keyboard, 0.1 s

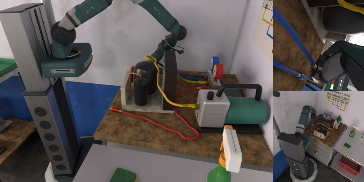R 56 445 980, -50 70 52, -55 21 -81, 5, tips 16 33 123, 16 60 125, 7 45 62. Base. Camera 735, -1 53 85, 100 2 0

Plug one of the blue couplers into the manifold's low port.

> d4 r12 w2 i2 q2 l3 x5
